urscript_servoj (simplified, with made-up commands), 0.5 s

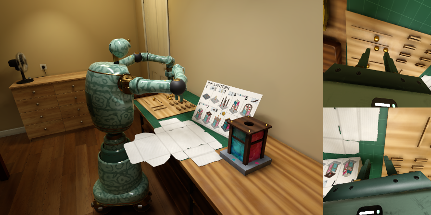R joints 103 60 -86 119 133 -117 -91, 441 -263 141, -1 0 -100, -17 99 0, 39. L joints 118 14 -116 63 144 -95 67, 612 113 140, -2 0 -100, -8 -100 0, 39. Torso joints 257. Base. Camera -345 -1400 660, 45 80 -39, 86 -51 -6
right: servoj([1.8010, 1.0387, -1.4947, 2.0791, 2.3281, -2.0418, -1.5815])
right: rq_move(165)
left: servoj([2.0628, 0.2364, -2.0291, 1.1044, 2.5184, -1.6623, 1.1768])
left: rq_move(164)
set_torso([0.257])
set_base([0.000, 0.000, 0.0000])

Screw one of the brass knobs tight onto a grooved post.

right: servoj([1.8010, 1.0404, -1.4943, 2.0810, 2.3279, -2.0413, -1.5816])
left: servoj([2.0640, 0.2368, -2.0294, 1.1071, 2.5179, -1.6616, 1.1785])
set_base([0.007, 0.005, -0.0011])
